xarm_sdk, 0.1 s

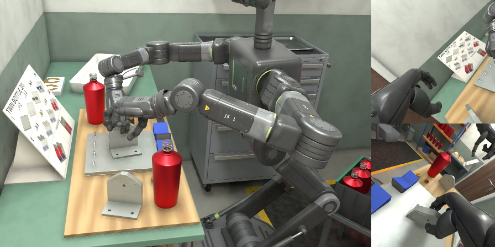R 509 -9 116, 0 0 -100, -16 99 0, 31, tips 15 24 125, 23 70 126, 7 70 125, -10 40 66, -21 39 60. L 523 330 288, 38 -18 -91, -82 39 -42, 41, tips 15 -19 124, 24 -74 125, 6 -74 125, -10 -40 66, -22 -39 60. Base. Camera 545 1196 762, -19 -87 -46, -98 19 5
right.set_servo_cartesian([508.5, -9.1, 116.4, 179.9, 0.3, -170.9])
right.set_gripper_position(275)
right.move_thumb(15.1, 23.9, 124.7)
right.move_index(23.4, 69.9, 125.7)
right.move_middle(6.5, 70.0, 125.5)
right.move_ring(-10.0, 40.5, 66.3)
right.move_little(-20.9, 39.3, 59.9)
left.set_servo_cartesian([522.8, 330.1, 288.0, -155.1, 0.1, -115.1])
left.set_gripper_position(359)
left.move_thumb(14.9, -18.7, 124.1)
left.move_index(24.0, -74.2, 125.3)
left.move_middle(6.0, -74.1, 125.4)
left.move_ring(-9.8, -39.9, 65.8)
left.move_little(-21.7, -38.6, 59.7)
base.move(0.0, 0.0, 0.0)

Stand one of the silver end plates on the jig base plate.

right.set_servo_cartesian([508.6, -9.2, 116.5, 179.9, 0.3, -170.9])
right.set_gripper_position(180)
right.move_thumb(15.1, 29.9, 124.7)
right.move_index(23.4, 63.9, 125.7)
right.move_middle(6.5, 65.0, 125.5)
right.move_little(-20.6, 39.3, 60.0)
left.set_servo_cartesian([522.9, 330.1, 288.0, -155.1, 0.1, -115.1])
left.set_gripper_position(358)
left.move_thumb(14.8, -18.8, 124.1)
left.move_middle(6.0, -73.4, 125.4)
left.move_ring(-10.0, -40.7, 65.2)
left.move_little(-21.5, -38.6, 59.8)
